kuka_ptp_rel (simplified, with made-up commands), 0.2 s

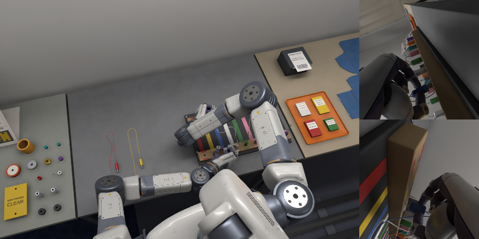R joints 84 18 -131 96 37 -109 74, 525 -267 860, -8 -92 -39, 100 -9 0, 2, tips 17 34 106, 18 59 108, 7 45 63, -10 43 56, -22 42 51. L joints 47 6 -103 102 -29 -39 3, 374 -244 860, 85 -41 -33, 42 91 -3, 1, tips 18 -35 106, 18 -57 108, 7 -45 62, -10 -43 55, -22 -42 50. Torso joints 712. Base. Camera 44 86 1936, 43 -16 -89, -34 -94 0

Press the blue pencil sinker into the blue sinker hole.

R: PTP_REL {A1 -0.73, A2 -0.19, A3 -0.14, A4 -0.91, A5 -0.38, A6 0.47, A7 0.09}
R: GRIP(0.0)
L: PTP_REL {A1 -0.46, A2 -0.03, A3 0.03, A4 -0.55, A5 -0.55, A6 0.40, A7 0.19}
L: GRIP(0.0)
L: SET_thumb({thumb_x 0.5, thumb_y -5.4, thumb_z -4.0})
L: SET_index({index_x 1.5, index_y 4.5, index_z -4.0})
